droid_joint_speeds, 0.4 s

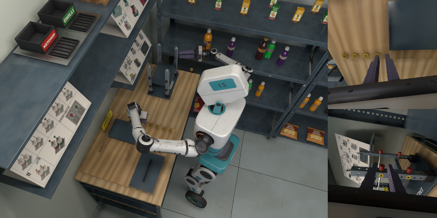R joints -8 68 11 85 -30 39 8, 570 -465 216, 86 50 -9, -9 -2 -100, 32. L joints 108 36 -116 85 -61 70 149, 512 161 112, -6 -23 -97, 94 31 -13, 18. Torso joints 391. Base. Camera -130 882 1727, 30 -46 -83, -85 -53 -1

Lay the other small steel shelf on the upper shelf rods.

[0.00, 0.00, 0.00, 0.00, 0.00, 0.00, 0.00, 0.75, 0.11, 0.02, -0.21, 0.13, -0.40, 0.09, -0.04, 0.86, 0.000, 0.000, 0.000, 0.000]
